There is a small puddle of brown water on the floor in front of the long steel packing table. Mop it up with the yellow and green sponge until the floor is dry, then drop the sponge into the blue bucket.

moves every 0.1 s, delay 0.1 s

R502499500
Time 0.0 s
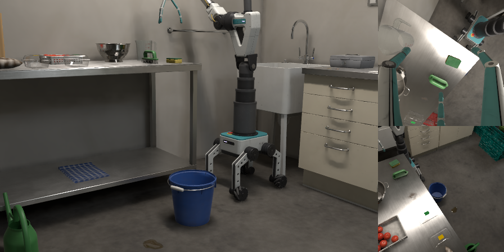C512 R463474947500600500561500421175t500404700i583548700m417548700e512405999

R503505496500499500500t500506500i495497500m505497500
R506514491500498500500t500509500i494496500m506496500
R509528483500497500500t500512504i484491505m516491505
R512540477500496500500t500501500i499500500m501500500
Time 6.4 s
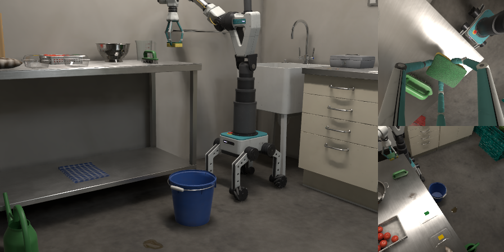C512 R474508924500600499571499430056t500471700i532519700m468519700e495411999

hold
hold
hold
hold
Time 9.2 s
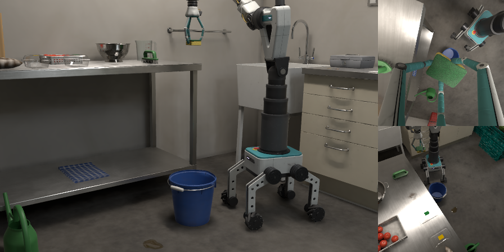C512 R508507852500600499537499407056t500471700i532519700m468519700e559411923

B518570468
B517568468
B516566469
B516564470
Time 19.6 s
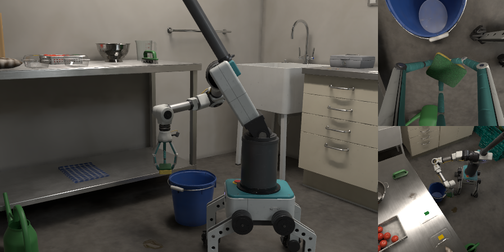C512 R467679754501600499510499400056t500471700i532519700m468519700e538589811

R471556467e477556460
R472556467
R472557467
R472556468
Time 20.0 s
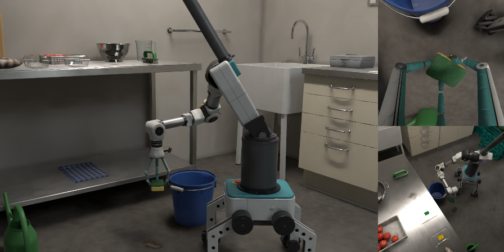C512 R458696745501600499510499401056t500471700i532519700m468519700e530607797

R472556468
R471556468
R472556467
R472556468
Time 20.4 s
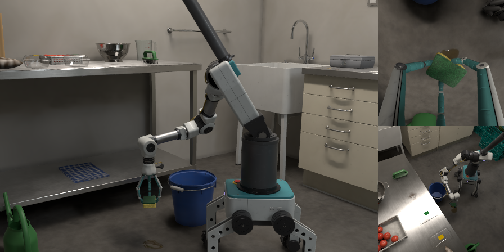C512 R448717733501600499510499401056t500471700i532519700m468519700e521619782

R474552470
R477547473
R481538478
R485530482
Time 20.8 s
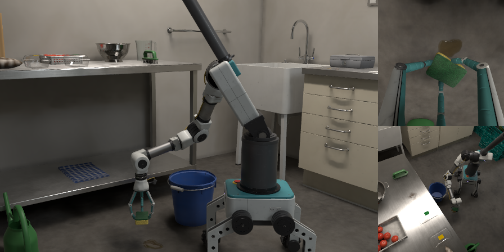C512 R441731726501600499510499401056t500471700i532519700m468519700e513625768

R490519488
R495510493
hold
hold
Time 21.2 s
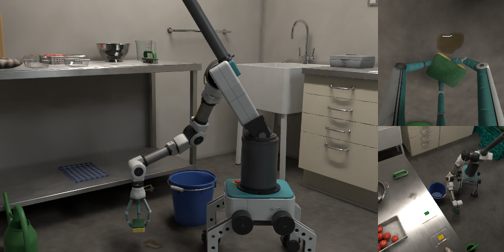C512 R438737722500600499510499401056t500471700i532519700m468519700e510626763

hold
hold
hold
hold
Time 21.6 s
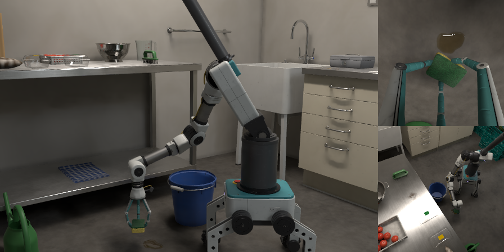C512 R438737722500600499510499401056t500471700i532519700m468519700e510626763

R500498501
hold
hold
hold
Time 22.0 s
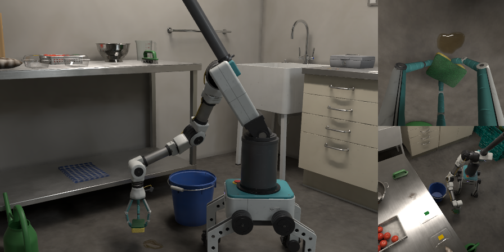C512 R438737723500600499510499401056t500471700i532519700m468519700e510626763

R503507499
R507517497
R512529494
R514536493
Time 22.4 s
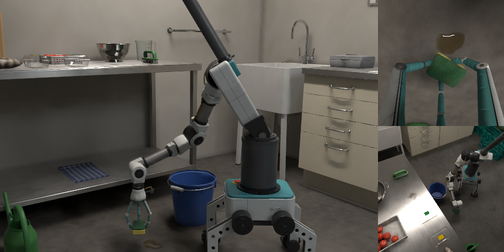C512 R439741722500600499510499401056t500471700i532519700m468519700e510627761

R514540493e492504482
R513541495e488502481
R510537497
R507531498
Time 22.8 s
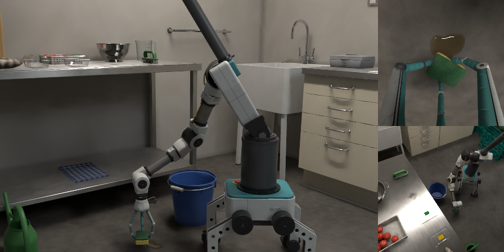C512 R444755720500600499510499401056t500471700i532519700m468519700e508628755

R505524499
R504517499
R509509500
R516503502
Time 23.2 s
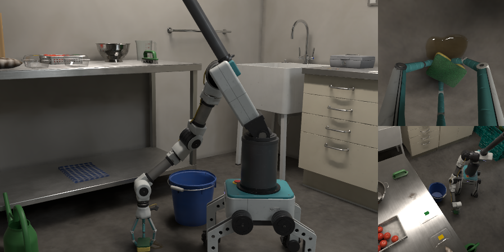C512 R445762720500600499510499401056t500471700i532519700m467519700e506629750

R527500503
R536500504
R540500504
R542500505
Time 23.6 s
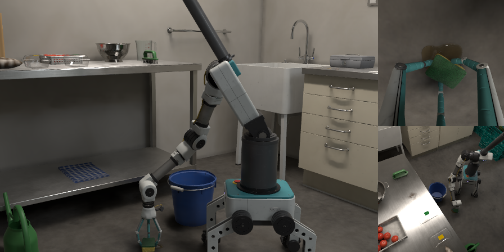C512 R455762721500600499510499401056t500471700i531519700m466519700e514630756

R542500505
R541499507
R532499515
R521499524
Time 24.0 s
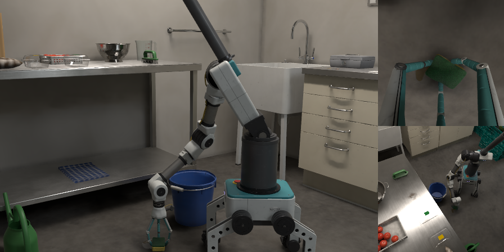C512 R467762723500600499510499401056t500471700i531519700m466519700e524630762

R507500532
R494500533
R481499523
R469499512
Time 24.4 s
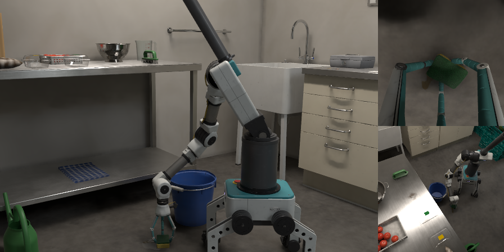C512 R468763732500600499510499401057t500472700i532520700m468520700e525628767

R461498502
R457498497
R457498495
R457498494
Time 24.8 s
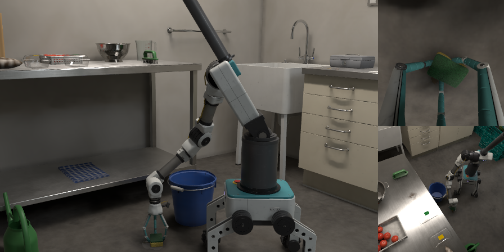C512 R456763733501600499510499401056t500472700i534519700m469519700e515628762

R456498494
R457496494
R466486495
R477474496
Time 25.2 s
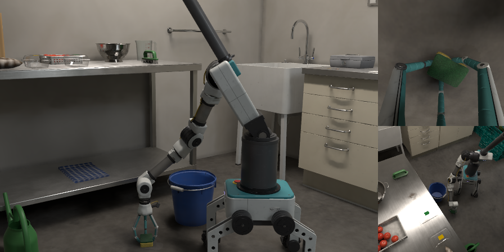C512 R442761732501600499510499401056t500472700i534519700m468518700e504627755

R485457499
R488443502
R489434505
R490431507
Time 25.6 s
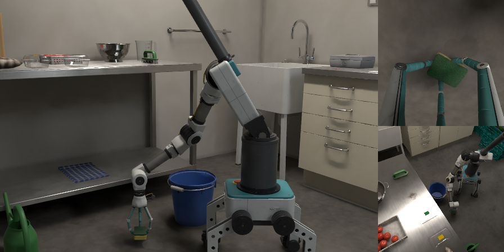C512 R438746732500600499510499401056t500472700i533519700m468518700e507624765

R491430508
R490432509
R492440508
R493451507
